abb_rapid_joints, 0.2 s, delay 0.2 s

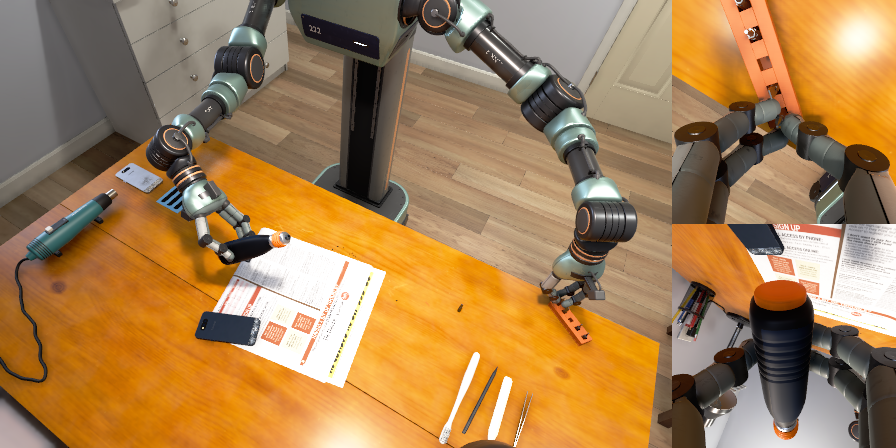R joints 59 -17 37 -137 69 -5, 716 123 135, 25 81 -54, -92 1 -40, 29, tips 0 -24 145, 12 22 146, -12 22 146. L joints 11 68 63 60 -86 95, 406 721 31, 3 12 -99, 50 -86 -9, 0, tips 0 6 145, 12 -11 148, -12 -4 145. Torso joints 588. Camera 1020 520 799, -54 -31 -78, -52 85 2
T_ROB_R: MoveAbsJ [59.1,-16.7,36.5,-137.0,68.6,-5.2], vmax, fine, tool0;
T_ROB_R: g_MoveTo 28.9;
T_ROB_R: Set_thumb [0.0,-24.3,144.6];
T_ROB_R: Set_index [11.5,21.7,146.0];
T_ROB_R: Set_middle [-11.5,21.6,146.1];
T_ROB_L: MoveAbsJ [10.9,68.3,63.3,60.4,-86.1,95.2], vmax, fine, tool0;
T_ROB_L: g_MoveTo 0.0;
T_ROB_L: Set_thumb [0.0,6.5,145.1];
T_ROB_L: Set_index [11.5,-10.7,147.6];
T_ROB_L: Set_middle [-11.5,-3.8,144.5];
Set_torso [588.4];

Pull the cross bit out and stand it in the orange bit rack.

T_ROB_R: MoveAbsJ [59.0,-16.7,36.7,-136.9,68.7,-5.2], vmax, fine, tool0;
T_ROB_R: g_MoveTo 14.0;
T_ROB_R: Set_thumb [0.0,3.6,131.7];
T_ROB_R: Set_index [11.5,-0.1,137.2];
T_ROB_R: Set_middle [-11.5,-2.3,136.3];
T_ROB_L: MoveAbsJ [10.9,68.2,63.3,60.3,-86.0,95.2], vmax, fine, tool0;
T_ROB_L: g_MoveTo 12.5;
T_ROB_L: Set_thumb [0.0,17.4,145.7];
T_ROB_L: Set_index [11.5,-15.3,146.4];
T_ROB_L: Set_middle [-11.5,-11.6,146.4];
